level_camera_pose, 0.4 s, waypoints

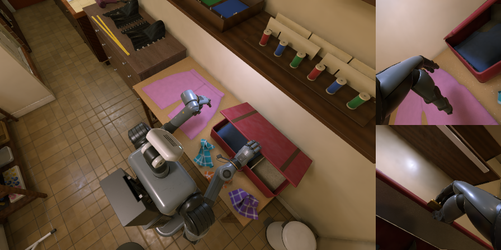R 359 928 370, 72 42 56, 33 -91 25, 16, tips 17 31 123, 25 64 125, 6 64 124, -14 63 121. L 97 998 649, 0 100 0, -79 0 -62, 96, tips 17 13 122, 29 -106 123, 6 -107 125, -18 -107 121. Base. Camera 1218, 0 88 47, 100 0 0
R590732342572542556533409525016t500500500i500500500m500500500r500500500 L524750412500600500421500438096t500500500i500500500m500500500r500500500 B500500500

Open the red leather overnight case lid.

R590731343572542555533409525015t500501500m500499500 L525750412500600500421500438096
